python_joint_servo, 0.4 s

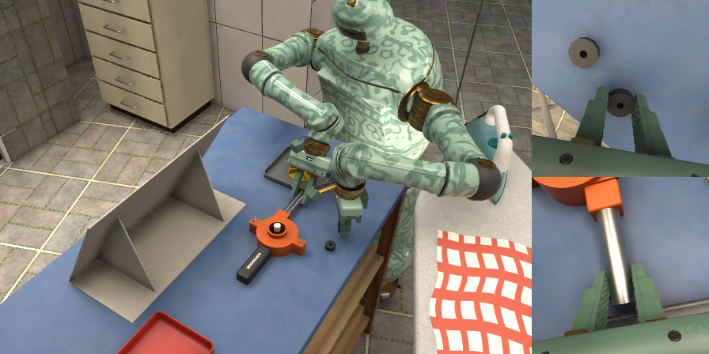R joints 124 -12 -95 85 -139 92 -126, 561 177 839, 53 18 -83, 33 -94 0, 24. L joints 120 62 -85 105 -128 125 145, 553 331 846, 0 1 -100, -57 -82 -1, 25. Torso joints 103. Base. Camera 1200 868 1722, -46 -60 -66, -79 61 0
right.servo_j([2.173, -0.203, -1.659, 1.486, -2.427, 1.608, -2.190])
right.gripper.move(0.024)
left.servo_j([2.089, 1.077, -1.485, 1.828, -2.236, 2.185, 2.532])
left.gripper.move(0.025)
torso.move(0.103)
base.move(0.000, 0.000, 0.000)

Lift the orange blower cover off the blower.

right.servo_j([2.173, -0.205, -1.660, 1.484, -2.429, 1.610, -2.186])
right.gripper.move(0.000)
left.servo_j([2.056, 1.082, -1.481, 1.835, -2.237, 2.154, 2.551])
left.gripper.move(0.036)
